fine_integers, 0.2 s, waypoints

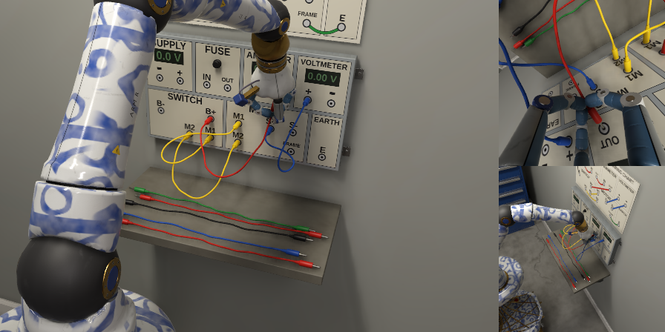R 665 -86 1061, 41 0 -91, 78 51 36, 2, tips 0 -1 133, 11 7 133, -10 6 131. Base. Camera -290 -312 1456, 85 25 -47, 30 -95 5
66499,-8619,106107,13689,23941,3004,176,0,-140,13281,1123,716,13270,-1032,595,13149,0,0,0

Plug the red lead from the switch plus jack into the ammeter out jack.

66907,-8680,106027,13684,23935,3008,0,0,182,13029,626,356,12944,-834,467,12996,2,0,0
